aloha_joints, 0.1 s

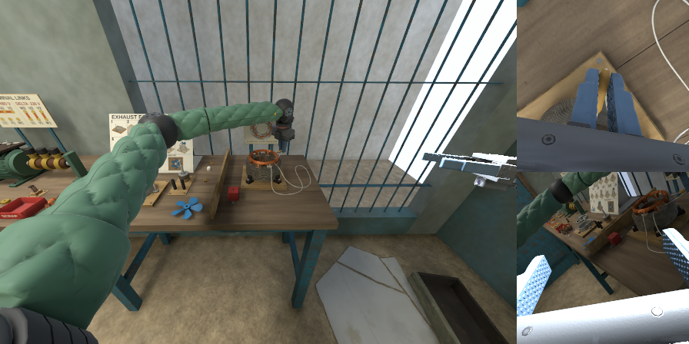R joints 27 39 7 126 -66 71 -9, 603 -254 303, 20 98 -7, 93 -21 -29, 110. L joints 96 32 -93 78 -91 85 16, 952 166 111, 14 -3 -99, -50 -86 -5, 11. Torso joints 511. Camera 137 36 493, 80 26 -54, 31 -95 1
[1.668, 0.556, -1.618, 1.358, -1.581, 1.478, 0.273, 0.10, 0.478, 0.686, 0.130, 2.198, -1.150, 1.239, -0.150, 1.00, 0.511]

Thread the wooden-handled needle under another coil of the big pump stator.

[1.670, 0.583, -1.620, 1.393, -1.587, 1.483, 0.343, 0.00, 0.478, 0.686, 0.130, 2.198, -1.150, 1.239, -0.150, 1.00, 0.511]
